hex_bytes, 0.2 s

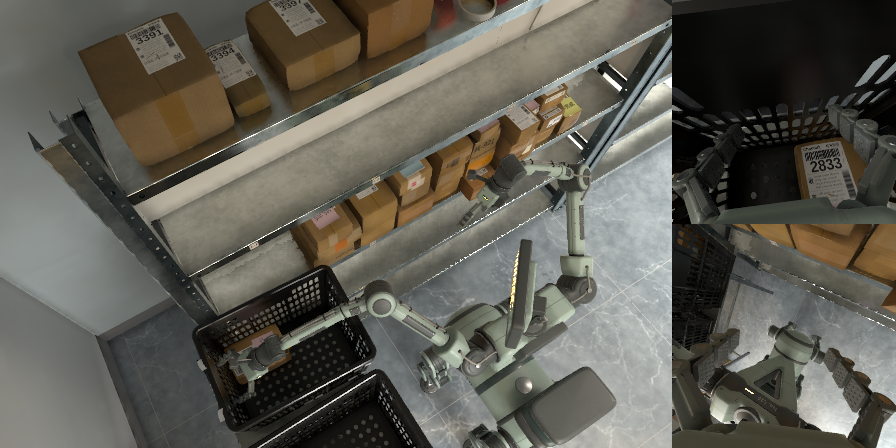R 363 1468 774, -31 94 -13, 69 32 65, 116. L -407 1693 323, -69 67 -28, -47 -12 88, 116. Camera 2669, -3 89 46, 100 4 0

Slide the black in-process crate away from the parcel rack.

80080080080080080000092C80B94C8078BA7EF003
